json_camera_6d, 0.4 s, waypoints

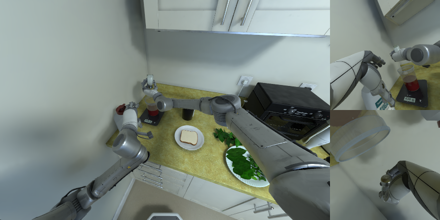R -102 -199 785, 3 -88 47, -99 5 15, 19, tips 15 30 133, 25 60 134, 7 71 134, -11 72 131. L -143 31 609, 6 6 100, 28 96 -7, 104, tips 9 10 133, 25 -112 135, 6 -113 135, -11 -113 131. Base. Head 0 41. Camera 654, 0 -75 -66
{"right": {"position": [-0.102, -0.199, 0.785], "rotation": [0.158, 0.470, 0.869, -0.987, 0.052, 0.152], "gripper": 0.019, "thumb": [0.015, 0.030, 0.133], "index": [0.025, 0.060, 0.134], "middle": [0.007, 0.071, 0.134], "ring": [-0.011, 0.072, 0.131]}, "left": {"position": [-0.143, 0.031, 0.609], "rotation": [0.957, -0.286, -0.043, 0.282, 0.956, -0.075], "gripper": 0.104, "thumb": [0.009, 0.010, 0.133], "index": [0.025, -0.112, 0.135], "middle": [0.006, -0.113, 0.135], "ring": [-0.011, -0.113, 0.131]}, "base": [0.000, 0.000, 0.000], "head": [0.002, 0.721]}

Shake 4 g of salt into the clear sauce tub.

{"right": {"position": [-0.103, -0.166, 0.814], "rotation": [0.159, 0.470, 0.868, -0.987, 0.054, 0.151], "gripper": 0.005, "thumb": [0.005, 0.057, 0.124], "index": [0.024, 0.055, 0.133], "middle": [0.006, 0.055, 0.127], "ring": [-0.010, 0.067, 0.129]}, "left": {"position": [-0.143, 0.031, 0.609], "rotation": [0.957, -0.285, -0.042, 0.282, 0.957, -0.075], "gripper": 0.104, "thumb": [0.009, 0.010, 0.133], "index": [0.025, -0.112, 0.135], "middle": [0.006, -0.113, 0.135], "ring": [-0.011, -0.113, 0.131]}, "base": [0.000, 0.000, 0.000], "head": [0.002, 0.721]}
